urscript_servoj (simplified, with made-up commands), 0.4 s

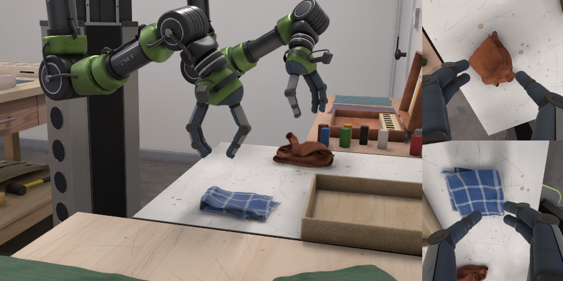R joints -7 -3 118 11 -77 164, 489 -152 927, 0 0 -100, -91 -41 0, 32, tips 0 -25 146, 12 24 147, -12 24 147. L joints 12 -3 122 45 -113 88, 459 223 957, 24 1 -97, -8 -100 -3, 69, tips 0 44 146, 12 -43 146, -12 -42 147. Torso joints 673. Base. Camera 1081 -847 1160, -64 73 -23, 75 66 1
right: servoj([-0.1169, -0.0518, 2.0676, 0.1960, -1.3404, 2.8629])
right: rq_move(190)
right: set_thumb([0.000, -0.025, 0.146])
right: set_index([0.012, 0.024, 0.147])
right: set_middle([-0.012, 0.024, 0.147])
left: servoj([0.2138, -0.0443, 2.1371, 0.7800, -1.9667, 1.5438])
left: rq_move(115)
left: set_thumb([0.000, 0.044, 0.146])
left: set_index([0.012, -0.043, 0.146])
left: set_middle([-0.012, -0.042, 0.147])
set_torso([0.673])
set_base([0.000, 0.000, 0.0000])

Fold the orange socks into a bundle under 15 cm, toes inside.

right: set_thumb([0.000, -0.026, 0.145])
left: servoj([0.1150, -0.1016, 2.1458, 0.6779, -1.9632, 1.4264])
left: rq_move(135)
left: set_thumb([0.000, 0.037, 0.145])
left: set_index([0.012, -0.037, 0.146])
left: set_middle([-0.012, -0.037, 0.146])
set_base([0.000, 0.000, -0.0002])
